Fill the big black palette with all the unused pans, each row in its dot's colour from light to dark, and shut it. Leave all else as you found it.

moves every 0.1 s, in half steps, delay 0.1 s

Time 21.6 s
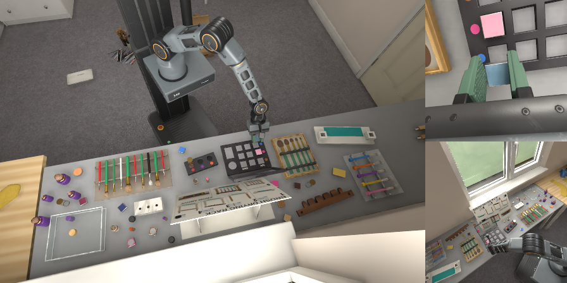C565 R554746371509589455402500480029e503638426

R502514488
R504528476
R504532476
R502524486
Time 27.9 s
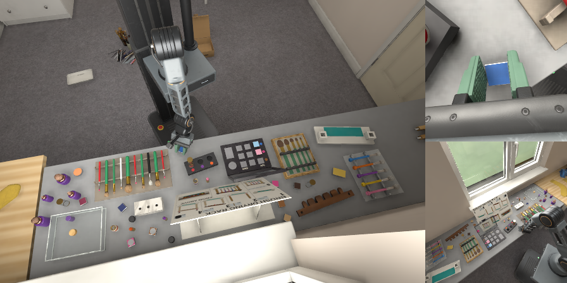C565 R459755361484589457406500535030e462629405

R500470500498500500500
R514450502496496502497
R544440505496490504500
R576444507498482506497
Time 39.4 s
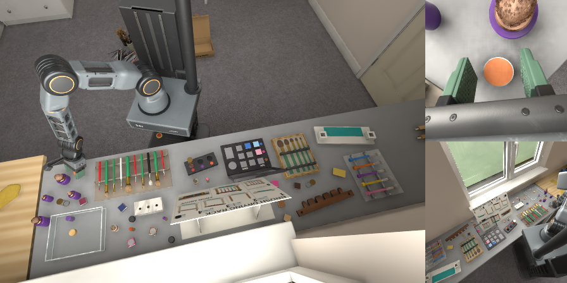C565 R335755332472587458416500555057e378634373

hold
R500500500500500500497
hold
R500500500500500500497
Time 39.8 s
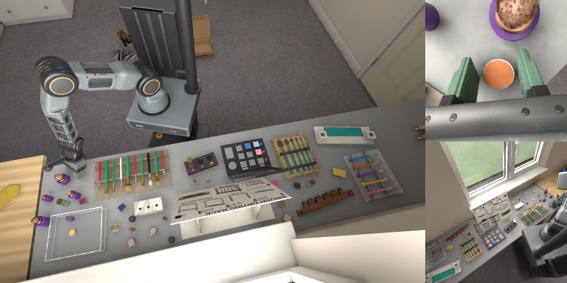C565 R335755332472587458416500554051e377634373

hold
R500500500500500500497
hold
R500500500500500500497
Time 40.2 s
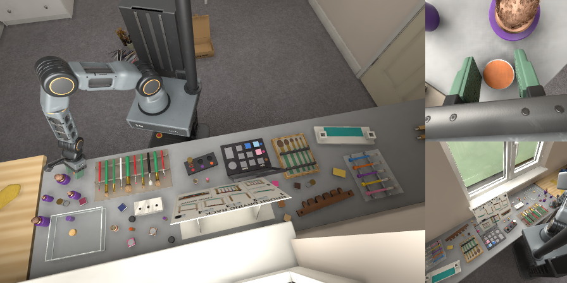C565 R335755332472587458416500554045e377635373

hold
R500500500500500500497
hold
R500496500500500500497
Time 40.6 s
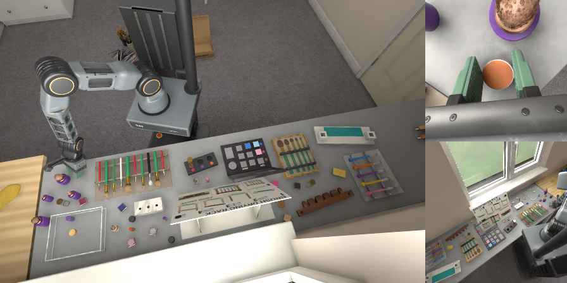C565 R335755332472587458416500554039e377635373

R500480504
R506460510500502498497
R528440517500506496497
R552430523502510494500
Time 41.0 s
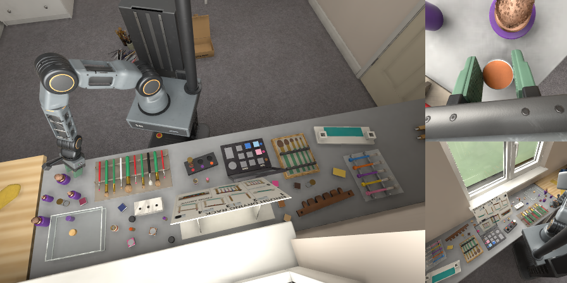C565 R336751333473587458416500555039e379631375

R580442515506504492500
R598460502508498490500
R608478492508492490500
R614488486508486490500
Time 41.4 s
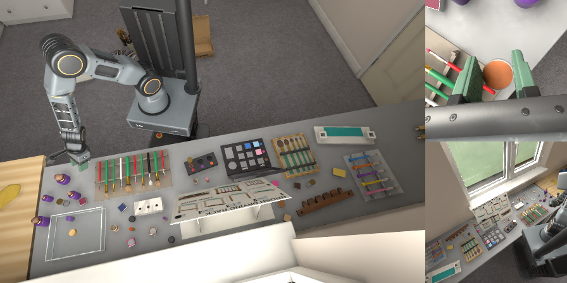C565 R351739336476589462418503557039e392618379

R616492484508482492500
R614494482508482494500
R614496484508480496500
R616498484508478496500
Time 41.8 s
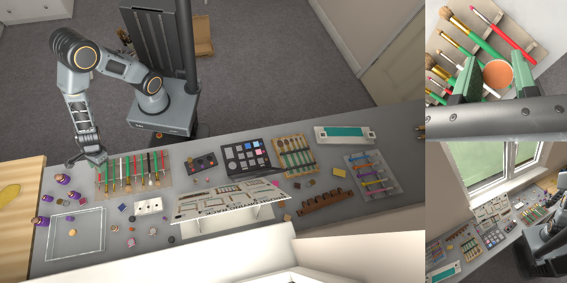C565 R374736332485592465413504548039e404613378

R616496484508476498500
R614496486506476498500
R614496488504474498500
R614496486504474500500
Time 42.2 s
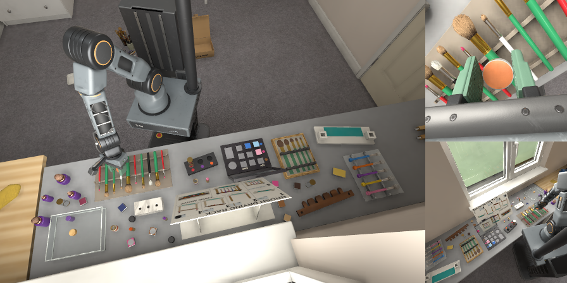C565 R398735329491594468406503534039e415610377

R614496488504474502500
R614496488502472502500
R614496490498472502500
R614496490496472502500
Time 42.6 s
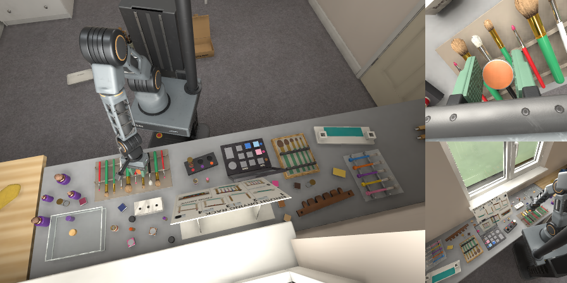C565 R422734326496595469401501515039e426609377

R616496492494474502500e550502501
R616498494494474502500
R624496492494474500500
R622498496494476500500
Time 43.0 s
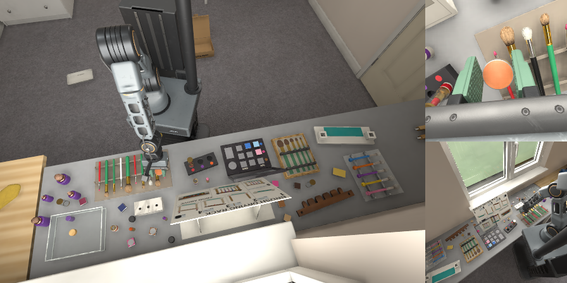C565 R444732325500594466400499497039e437609378

R614494500492478498500
R614496500492480496500
R616496500490482496500
R616496502490484496500
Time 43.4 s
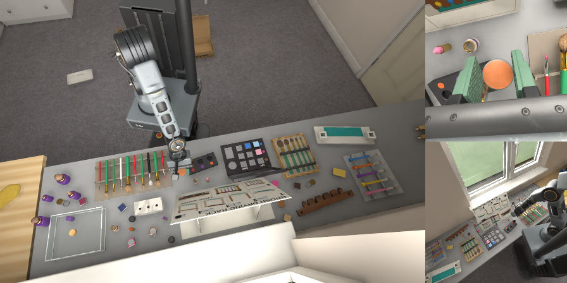C565 R469732324506592462402498481039e447611379

R614500508490484494500
R612504514492486494500
R608512524492486494500
R605520534494486494500
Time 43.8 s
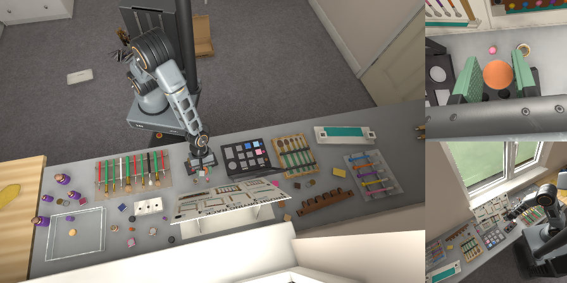C565 R493732325513589456405499470039e458614380

R597530544496486496500
R589536554498486498500
R575542559498488498500
R561542559500490498500
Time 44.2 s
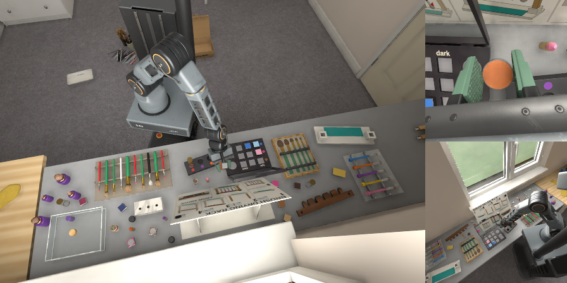C565 R514738334519587455408500461039e471620382

R545534547500490500500
R529522531
R514510516
R504504506500498500500
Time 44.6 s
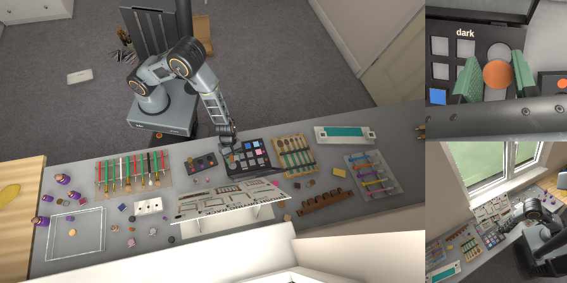C565 R524745344522587455411500455039e480626385

R500500500
hold
hold
hold
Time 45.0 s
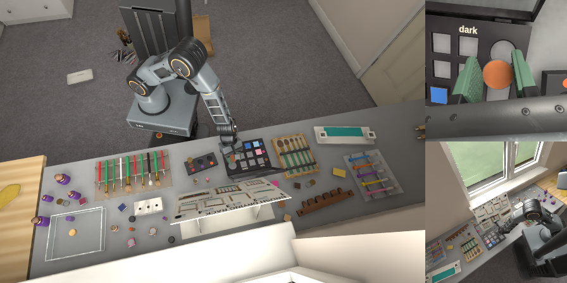C565 R525746345522587456411500454039e480627385

R502510482
R501522468
R501526470
R502522482
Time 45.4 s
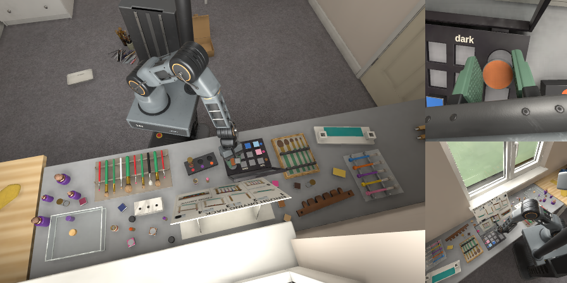C565 R525749341522587456411499454039e481629383

R502518492
R502516496500500498506
R500512500
hold
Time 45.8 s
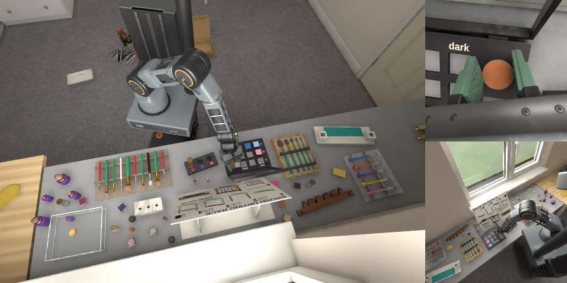C565 R525753339523587456411500454039e483632380

hold
hold
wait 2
R498486498500504500500
R492470496500510498500
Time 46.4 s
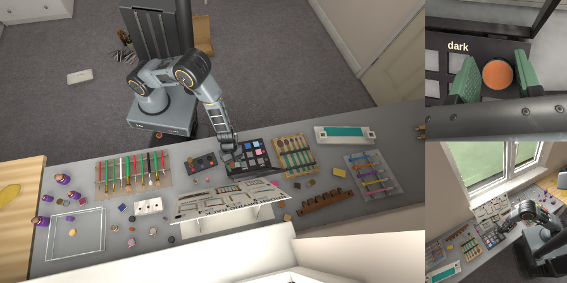C565 R525753339523587456411500455045e483633380

R484462494502520492500
R476462492504528488500
R472464489504534486500
R470464489502536486500
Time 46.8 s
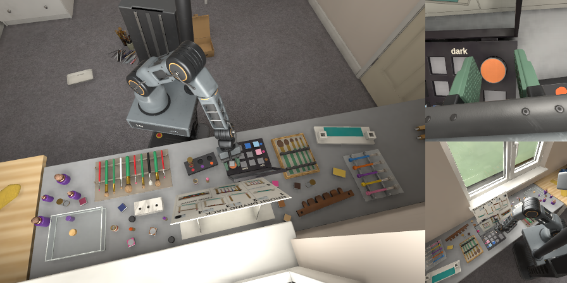C565 R521745338521586453405506470045e479627382

R470466489502536486500
R468470489504534486500
R468472487504534486500
R466474487504536486505
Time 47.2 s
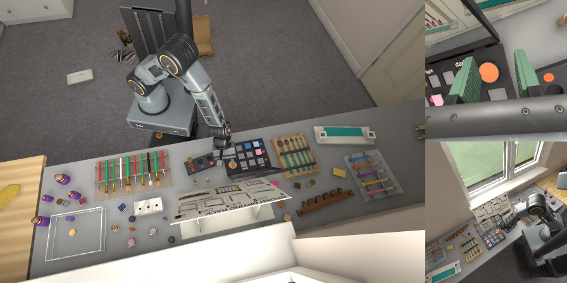C565 R515738335517585450402517495045e473622383

R466476489502536486500
R464478489502536488500
R464480487502536488500
R464484487502536488500
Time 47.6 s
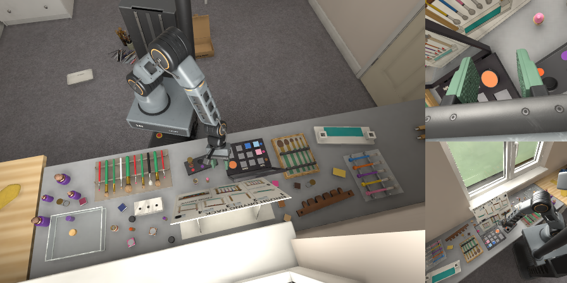C565 R507733333512584448406527522050e468618384

R462484487502536488500
R462486487502536488500
R462488487502536488500
R462490487502536488500
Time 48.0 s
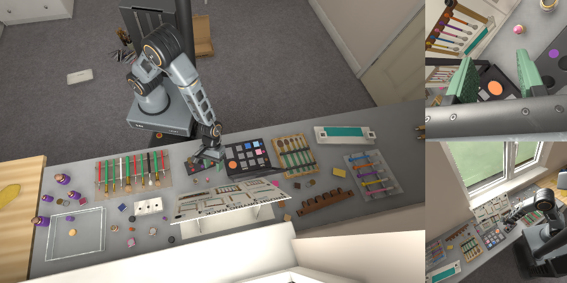C565 R499730330506584446418535546050e464615384

R460492487502536488500
R458494487502536488500
R458496487502536490500
R458496487502536490500
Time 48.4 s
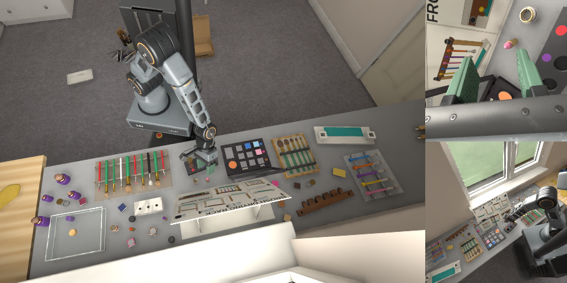C565 R491728327499585447436540566050e460613384

R458496487500536490500
R456498487500536490500
R458498487500536490500
R458498487500538490500
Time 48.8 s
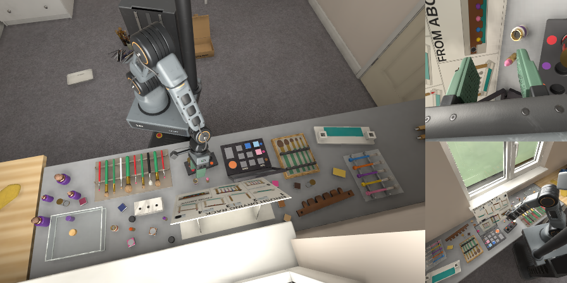C565 R482728324491585449459544580050e457612383

R458498487500538490500
R458500487500536490500
R458500487500536492500
R458498487498536492500
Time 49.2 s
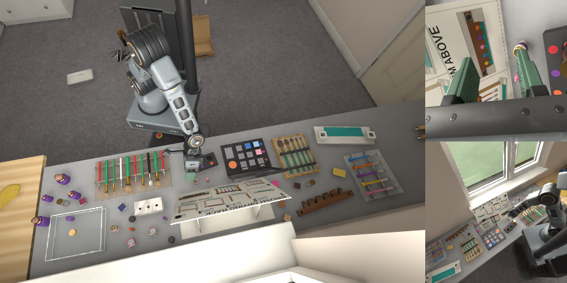C565 R473727322484586452486546588050e454612381

R460498487498536490500
R460498489498538490500
R460498489498538490500
R460500489496536492500
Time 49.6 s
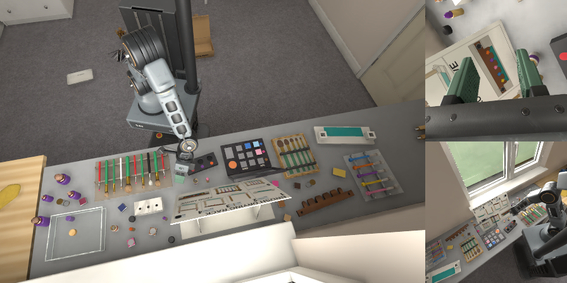C565 R464727319477587456514548587050e451612379

R460500489496536492500
R462500491496536492500
R462500491496536490500
R462500491496538490500
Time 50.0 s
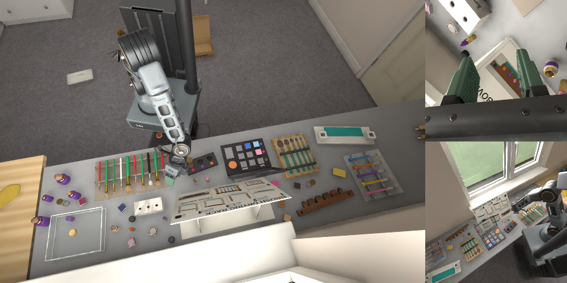C565 R456727317471587460539548578050e449612377

R462500489496538492500
R464500489496536492500
R464500491496536492500
R464500493496536492500
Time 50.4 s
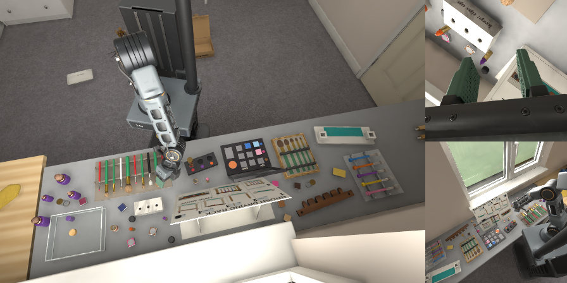C565 R448727315467588466562547563050e446612375

R464500491496536492500
R464500491494536492500
R464500491494538492500
R468500493494536492500
